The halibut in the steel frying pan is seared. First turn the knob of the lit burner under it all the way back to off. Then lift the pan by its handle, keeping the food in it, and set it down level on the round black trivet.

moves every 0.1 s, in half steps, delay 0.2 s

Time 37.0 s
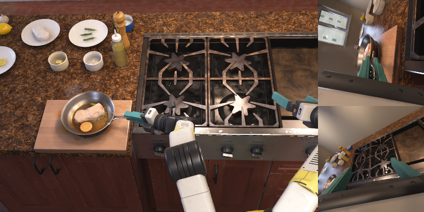C553 R586761452472550582593535510110e549730329 L445828490416530546530595492010e502751391

hold
hold
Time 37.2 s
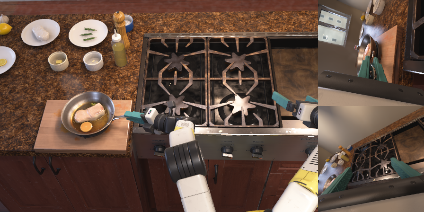C553 R586761452472550582593535510110e549730329 L445828490416530546530595492010e502751391

hold
hold
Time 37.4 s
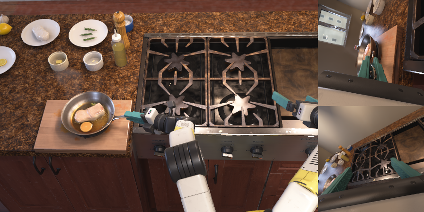C553 R586761452472550582593535510110e549730329 L445828490416530546530595492010e502751391

hold
hold
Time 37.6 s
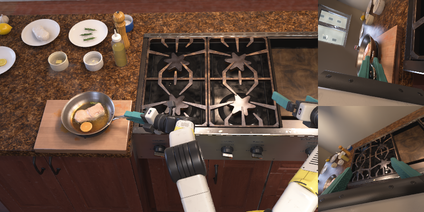C553 R586761452472550582593535510110e549730329 L445828490416530546530595492010e502751391

hold
hold
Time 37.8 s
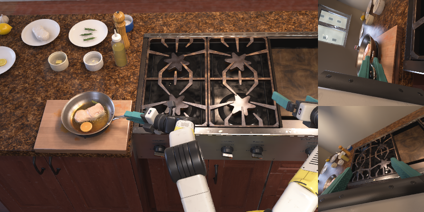C553 R586761452472550582593535510110e549730329 L445828490416530546530595492010e502751391

hold
hold
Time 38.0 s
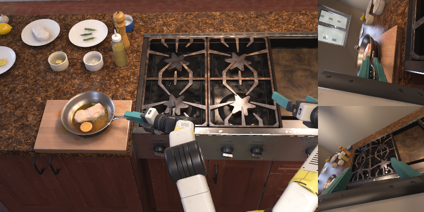C553 R586761452472550582593535510110e549730329 L445828490416530546530595492010e502751391

hold
hold
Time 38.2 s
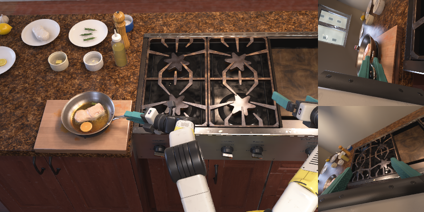C553 R586761452472550582593535510110e549730329 L445828490416530546530595492010e502751391

hold
hold
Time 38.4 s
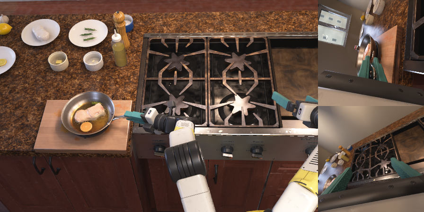C553 R586761452472550582593535510110e549730329 L445828490416530546530595492010e502751391

hold
hold
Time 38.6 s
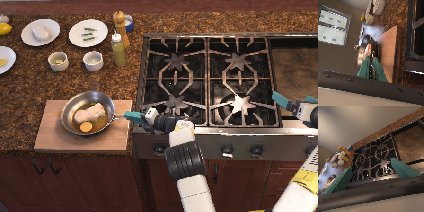C553 R586761452472550582593535510110e549730329 L445828490416530546530595492010e502751391

hold
hold
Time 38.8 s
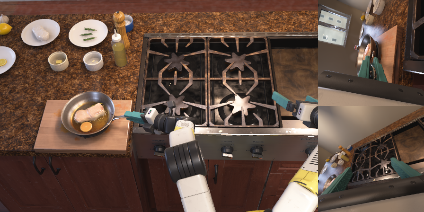C553 R586761452472550582593535510110e549730329 L445828490416530546530595492010e502751391

hold
hold
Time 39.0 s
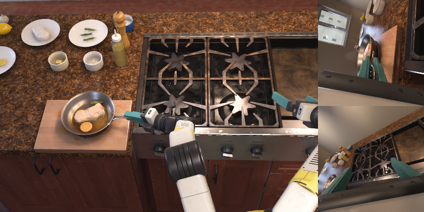C553 R586761452472550582593535510110e549730329 L445828490416530546530595492010e502751391

hold
hold
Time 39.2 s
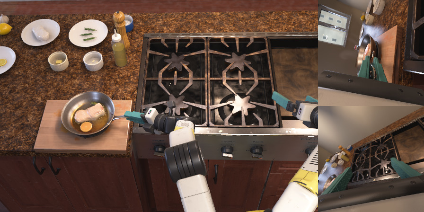C553 R586761452472550582593535510110e549730329 L445828490416530546530595492010e502751391

hold
hold
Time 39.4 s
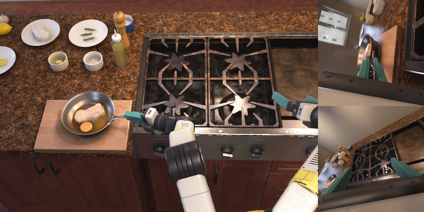C553 R586761452472550582593535510110e549730329 L445828490416530546530595492010e502751391

hold
hold
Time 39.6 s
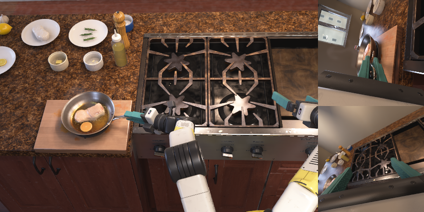C553 R586761452472550582593535510110e549730329 L445828490416530546530595492010e502751391

hold
hold
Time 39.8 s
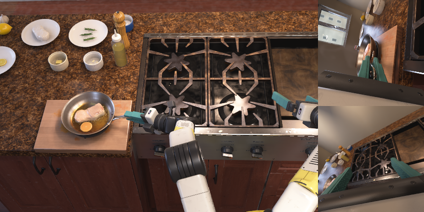C553 R586761452472550582593535510110e549730329 L445828490416530546530595492010e502751391

hold
hold
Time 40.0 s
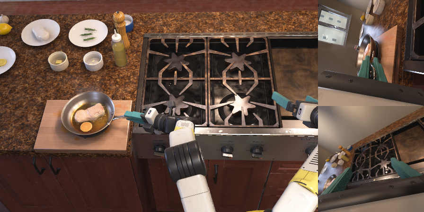C553 R586761452472550582593535510110e549730329 L445828490416530546530595492010e502751391

hold
hold
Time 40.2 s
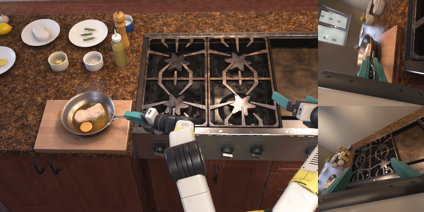C553 R586761452472550582593535510110e549730329 L445828490416530546530595492010e502751391

L499496497500500500534
hold
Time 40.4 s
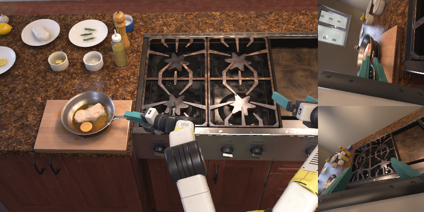C553 R586761452472550582593535510110e549730329 L445828490416530546530595492010e502751391

hold
hold
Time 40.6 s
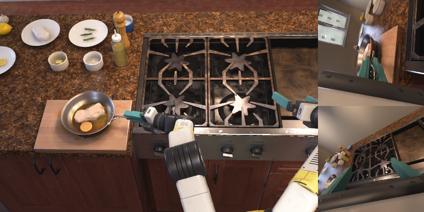C553 R586761452472550582593535510110e549730329 L445828490417531545531595492010e502751391

L501498498
hold
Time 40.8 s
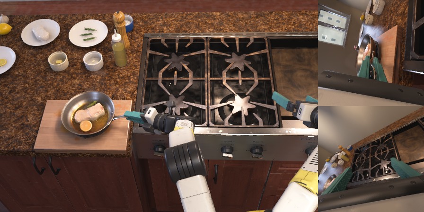C553 R586761452472550582593535510110e549730329 L445828490416531546530595492012e502751391

hold
hold
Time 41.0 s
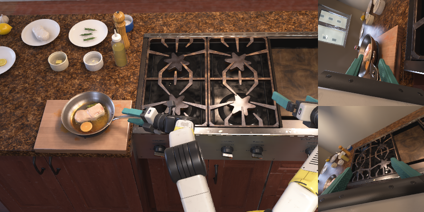C553 R586761452472550582593535510110e549730329 L445828490416530546530595492044e502751391

L501498494
L499498484
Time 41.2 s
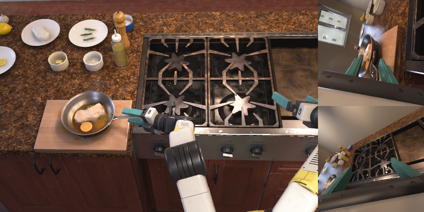C553 R586761452472550582593535510110e549730329 L445828490416530546530595492044e502751391

L497498471
L495496448
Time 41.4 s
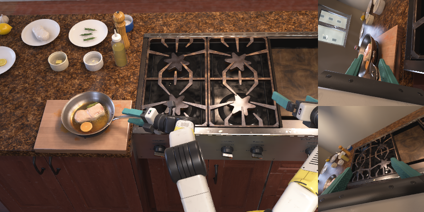C553 R586761452472550582593535510110e549730329 L445828489416530546530595492044e502751391

L491494428
L492494419
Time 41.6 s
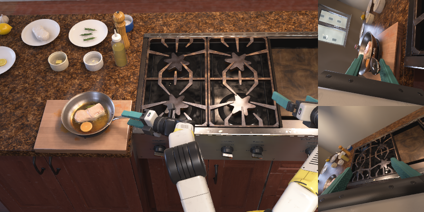C553 R586761452472550582593535510110e549730329 L444828486416530546530595492044e502749390

L492496424
L492498444
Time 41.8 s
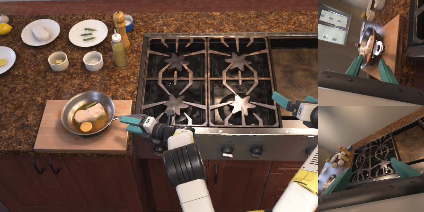C553 R586761452472550582593535510110e549730329 L443827477416530546530595492044e501745385

L495498466
L499498484
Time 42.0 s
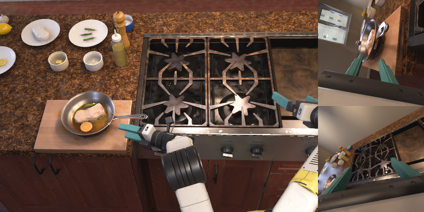C553 R586761452472550582593535510110e549730329 L443827470416530546530595492044e500741381

hold
hold
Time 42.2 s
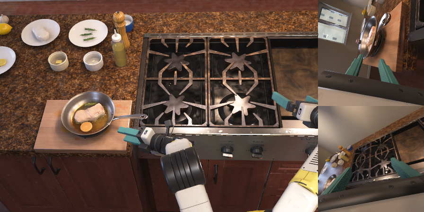C553 R586761452472550582593535510110e549730329 L442827467416530546530595492044e500740379

hold
hold
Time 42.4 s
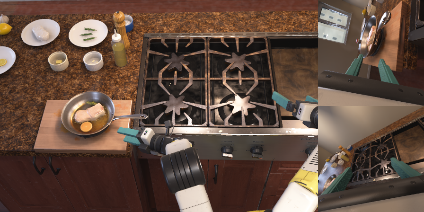C553 R586761452472550582593535510110e549730329 L442827467416530546530595492044e500739379

hold
L501502498
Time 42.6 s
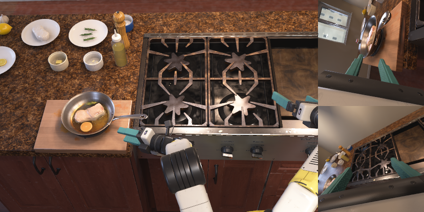C553 R586761452472550582593535510110e549730329 L442827467416530546530595492044e500739379

hold
L501500498
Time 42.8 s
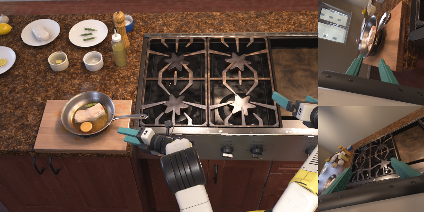C553 R586761452472550582593535510110e549730329 L442827467416530546530595492044e500739379

hold
hold
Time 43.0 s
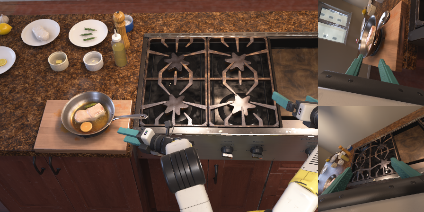C553 R586761452472550582593535510110e549730329 L442828467416530546530595492044e500740379

hold
hold
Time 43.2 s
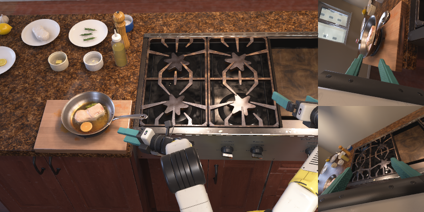C553 R586761452472550582593535510110e549730329 L442828467416530546530595492044e500740379

hold
hold
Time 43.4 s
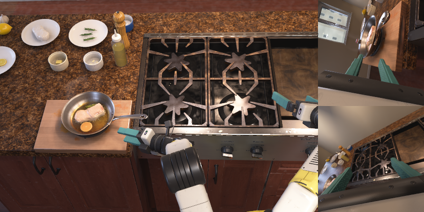C553 R586761452472550582593535510110e549730329 L442828467416530546530595492044e500740379

hold
hold
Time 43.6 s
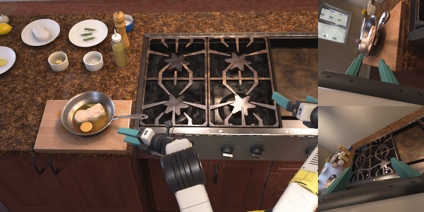C553 R586761452472550582593535510110e549730329 L442828467416530546530595492044e500740379

hold
hold
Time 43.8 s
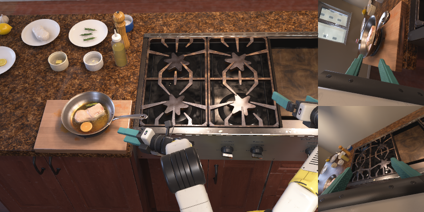C553 R586761452472550582593535510110e549730329 L442828467416530546530595492044e500740379

hold
hold
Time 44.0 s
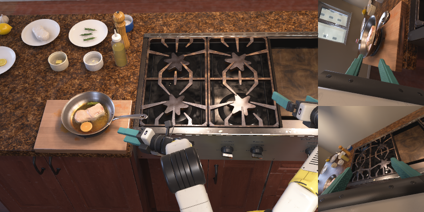C553 R586761452472550582593535510110e549730329 L442828467416530546530595492044e500740379

hold
hold
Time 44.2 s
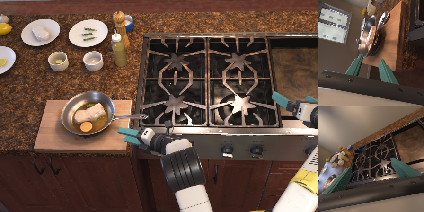C553 R586761452472550582593535510110e549730329 L442828467416530546530595492044e500740379

hold
hold
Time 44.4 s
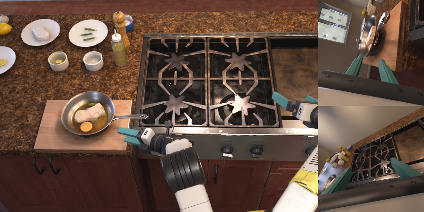C553 R586761452472550582593535510110e549730329 L442828467416530546530595492044e500740379

hold
hold
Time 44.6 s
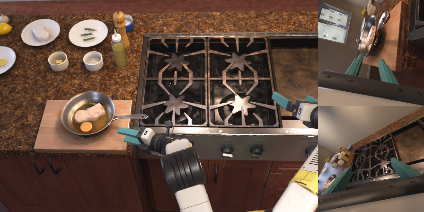C553 R586761452472550582593535510110e549730329 L442828467416530546530595492044e500740379

hold
hold
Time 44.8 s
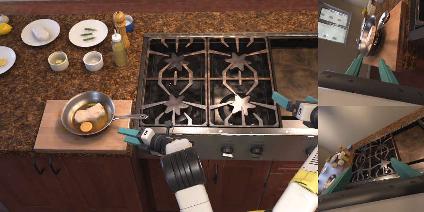C553 R586761452472550582593535510110e549730329 L442828467416530546530595492044e500740379

hold
hold
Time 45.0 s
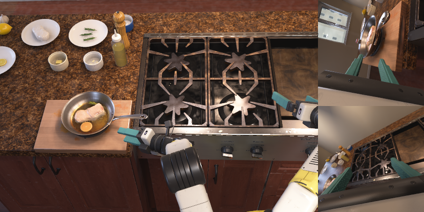C553 R586761452472550582593535510110e549730329 L442828467416530546530595492044e500740379

done
